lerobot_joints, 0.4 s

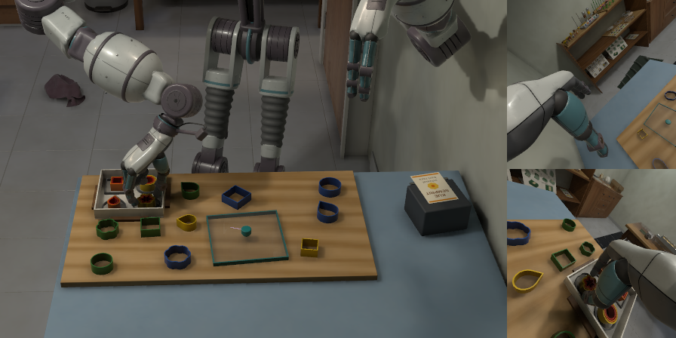R joints 83 27 -102 100 -144 95 -55, 658 -61 832, 1 -2 -100, 73 -68 2, 23, tips 21 27 153, 22 88 155, 9 54 86. L joints 66 48 -12 101 51 -103 17, 714 441 1279, 0 0 -100, -100 0 0, 119, tips 21 13 152, 30 -130 154, 6 -130 154. Torso joints 539. Base. Camera 2160 613 2077, -79 -21 -58, -27 96 1
{"right_j1.pos": 83.2, "right_j2.pos": 27.0, "right_j3.pos": -101.9, "right_j4.pos": 100.2, "right_j5.pos": -143.9, "right_j6.pos": 94.9, "right_j7.pos": -55.1, "right_grip.pos": 20, "right_thumb_x.pos": 21.2, "right_thumb_y.pos": 27.4, "right_thumb_z.pos": 152.7, "right_index_x.pos": 22.3, "right_index_y.pos": 88.5, "right_index_z.pos": 154.6, "right_middle_x.pos": 9.0, "right_middle_y.pos": 53.9, "right_middle_z.pos": 85.9, "left_j1.pos": 65.8, "left_j2.pos": 48.0, "left_j3.pos": -12.1, "left_j4.pos": 101.2, "left_j5.pos": 51.0, "left_j6.pos": -103.4, "left_j7.pos": 16.9, "left_grip.pos": 100, "left_thumb_x.pos": 21.4, "left_thumb_y.pos": 13.5, "left_thumb_z.pos": 151.9, "left_index_x.pos": 29.9, "left_index_y.pos": -129.6, "left_index_z.pos": 153.6, "left_middle_x.pos": 5.8, "left_middle_y.pos": -130.1, "left_middle_z.pos": 154.5, "t1.pos": 539.5, "forward.pos": 0.0, "left.pos": 0.0, "turn_left.pos": 0.0}

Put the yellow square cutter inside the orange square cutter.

{"right_j1.pos": 84.1, "right_j2.pos": 27.3, "right_j3.pos": -101.5, "right_j4.pos": 101.3, "right_j5.pos": -143.1, "right_j6.pos": 95.9, "right_j7.pos": -55.3, "right_grip.pos": 26, "right_thumb_x.pos": 21.2, "right_thumb_y.pos": 22.1, "right_thumb_z.pos": 152.8, "right_index_x.pos": 21.3, "right_index_y.pos": 93.2, "right_index_z.pos": 154.6, "right_middle_x.pos": 8.4, "right_middle_y.pos": 54.0, "right_middle_z.pos": 92.7, "left_j1.pos": 65.8, "left_j2.pos": 48.0, "left_j3.pos": -12.1, "left_j4.pos": 101.3, "left_j5.pos": 51.0, "left_j6.pos": -103.4, "left_j7.pos": 17.0, "left_grip.pos": 100, "left_thumb_x.pos": 21.4, "left_thumb_y.pos": 13.5, "left_thumb_z.pos": 151.9, "left_index_x.pos": 29.9, "left_index_y.pos": -129.6, "left_index_z.pos": 153.6, "left_middle_x.pos": 5.8, "left_middle_y.pos": -130.1, "left_middle_z.pos": 154.5, "t1.pos": 539.5, "forward.pos": 0.0, "left.pos": 0.0, "turn_left.pos": 0.0}
